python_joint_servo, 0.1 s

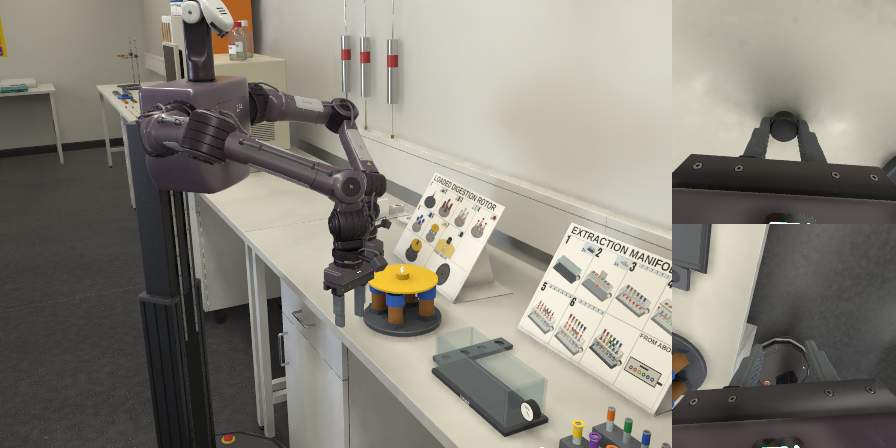R joints 102 41 -125 78 -65 14 -31, 556 -305 170, 0 0 -100, -37 -93 0, 53. L joints 75 49 -115 96 -55 -14 12, 416 251 19, 0 0 -100, 84 -54 0, 33. Torso joints 930. Base. Camera 981 -1512 810, -33 89 -32, 94 34 -2
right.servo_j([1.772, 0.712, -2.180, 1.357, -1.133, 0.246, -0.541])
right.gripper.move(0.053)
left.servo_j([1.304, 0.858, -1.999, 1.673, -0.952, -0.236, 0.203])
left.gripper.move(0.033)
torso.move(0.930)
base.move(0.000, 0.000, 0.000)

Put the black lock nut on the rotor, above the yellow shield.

right.servo_j([1.772, 0.713, -2.180, 1.358, -1.133, 0.246, -0.541])
left.servo_j([1.324, 0.879, -1.974, 1.709, -0.996, -0.235, 0.271])
left.gripper.move(0.000)
